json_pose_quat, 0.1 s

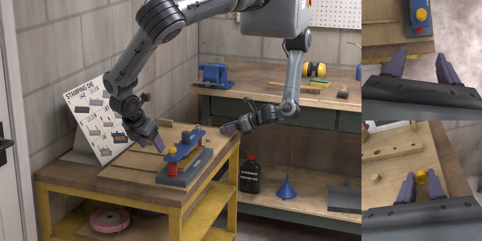R 267 -308 872, 92 3 -40, 3 -100 0, 27. L 300 319 1035, -13 -56 -82, -97 24 0, 60. Base. Camera -415 1792 1710, 36 -87 -34, -92 -38 -1
{"right": {"position": [0.267, -0.308, 0.872], "rotation": [0.009, -0.837, -0.011, -0.547], "gripper": 0.027}, "left": {"position": [0.300, 0.319, 1.035], "rotation": [0.236, 0.588, -0.750, 0.187], "gripper": 0.060}, "base": [0.000, 0.000, 0.000]}

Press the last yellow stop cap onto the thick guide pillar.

{"right": {"position": [0.267, -0.308, 0.871], "rotation": [0.009, -0.838, -0.011, -0.545], "gripper": 0.044}}
